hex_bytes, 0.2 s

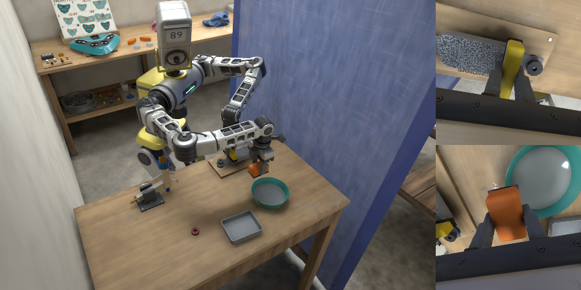R 169 860 893, 1 100 0, 50 0 -87, 43. L 61 902 1037, 0 100 0, -87 0 -49, 19. Base. Camera 1801, 0 64 77, 100 -1 0

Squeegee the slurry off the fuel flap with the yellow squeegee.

800800800800800800B2E801898800800800800FF6800800800
